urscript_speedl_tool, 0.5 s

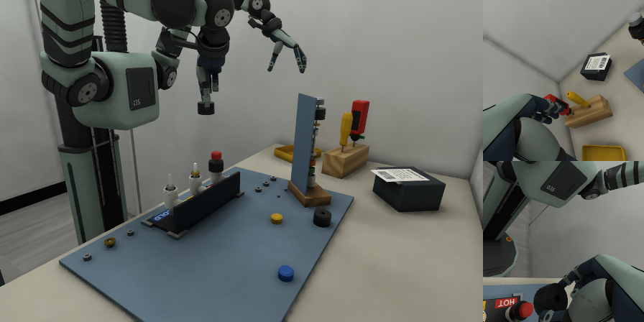R -78 98 645, 1 100 0, -19 1 98, 21, tips 12 15 105, 13 60 105, 5 36 60, -8 34 54. L 139 33 929, 0 100 0, -96 0 27, 81, tips 13 10 103, 18 -89 104, 3 -89 105, -11 -90 102. Base. Camera 352, 1 34 94, 100 -2 0

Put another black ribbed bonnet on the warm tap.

speedl(in_tool([0.056, -0.064, 0.140, -0.01, 0.00, -0.60]), a=5) # right
rq_move(236) # right
set_thumb([0.003, 0.009, -0.002]) # right
set_index([0.001, -0.009, -0.002]) # right
set_middle([0.000, 0.002, -0.003]) # right
set_ring([0.000, 0.000, -0.002]) # right
speedl(in_tool([0.001, 0.000, 0.000, 0.00, 0.00, 0.00]), a=5) # left
rq_move(0) # left
set_thumb([0.000, 0.000, 0.000]) # left
set_index([0.000, 0.000, 0.000]) # left
set_middle([0.000, 0.000, 0.000]) # left
set_ring([0.000, 0.000, 0.000]) # left
set_base([0.000, 0.000, 0.000])
